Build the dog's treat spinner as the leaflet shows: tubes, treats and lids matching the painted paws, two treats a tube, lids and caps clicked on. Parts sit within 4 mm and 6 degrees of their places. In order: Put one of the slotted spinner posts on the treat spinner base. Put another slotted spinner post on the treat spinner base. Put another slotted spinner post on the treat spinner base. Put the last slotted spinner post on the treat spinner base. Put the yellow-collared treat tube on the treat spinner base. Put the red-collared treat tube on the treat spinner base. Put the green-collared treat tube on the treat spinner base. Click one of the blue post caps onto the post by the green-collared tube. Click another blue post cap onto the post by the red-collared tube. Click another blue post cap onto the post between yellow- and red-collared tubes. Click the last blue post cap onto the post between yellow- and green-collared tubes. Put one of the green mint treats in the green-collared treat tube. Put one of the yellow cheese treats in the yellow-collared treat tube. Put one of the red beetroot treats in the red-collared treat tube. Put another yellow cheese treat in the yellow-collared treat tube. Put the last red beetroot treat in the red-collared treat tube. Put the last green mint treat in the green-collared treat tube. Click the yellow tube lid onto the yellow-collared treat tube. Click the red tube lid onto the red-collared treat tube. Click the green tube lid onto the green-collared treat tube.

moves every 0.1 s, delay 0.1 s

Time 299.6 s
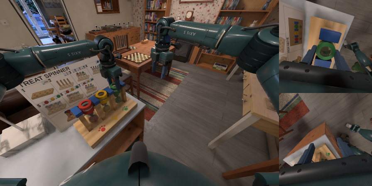C542 R523565362499600500552500415066e574515307 L461579350499600502580502440052e405526301

L500503500
L500499500
L500495500
L500493500
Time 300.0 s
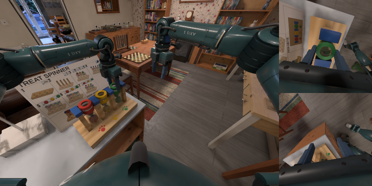C542 R523565362499600499552500415066e574515306 L461578350499600501580502440052e406526301

L500493500
hold
hold
hold
L500500500
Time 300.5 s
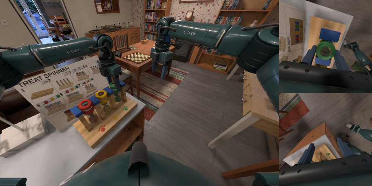C542 R523565362499600500552500415066e574515306 L461577350499600501580502440052e406525301

L500501500
L500503500
L500504500
L500504500
L500502500500500500514
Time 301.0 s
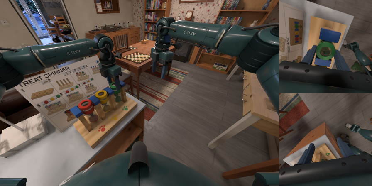C542 R523565362499600500552500415066e574515306 L461578350499600501580502440052e406526301

L499501500
hold
hold
hold
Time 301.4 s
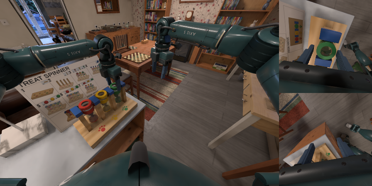C542 R523565362499600500552500415066e574515306 L461578350499600501580502440066e405526301

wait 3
L501497500
L503485498
L507471494
L516461487
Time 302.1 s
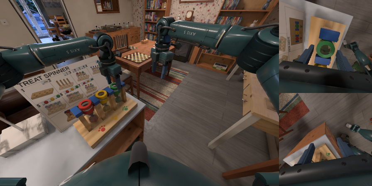C542 R523565362499600499552500415066e574515306 L463572349499600501580502440066e406523300

L525461480
L529473476e515482503
L528489477e513488503
L517498486499500500500
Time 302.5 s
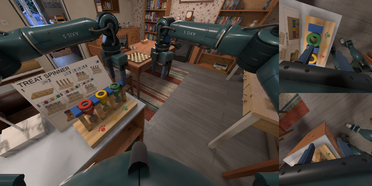C542 R523565362499600500552500415066e574515306 L472561342499600502580502440066e410518301

hold
L500500500
hold
hold
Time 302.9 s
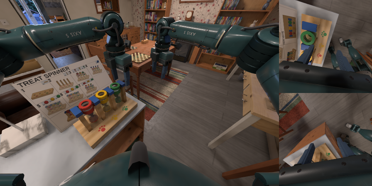C542 R523565362499600500552500415066e574515306 L475561339499600501580501440066e412516302

hold
hold
hold
hold
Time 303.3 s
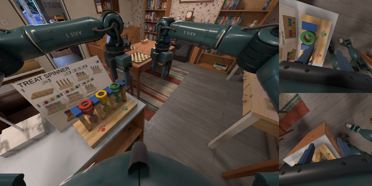C542 R523565362499600500552500415066e574515306 L475561339499600501580501440066e412516302

hold
hold
hold
hold
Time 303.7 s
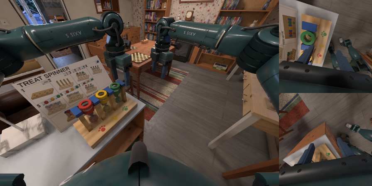C542 R523565362499600500552500415066e574515306 L475561339499600501580501440066e412516302

done
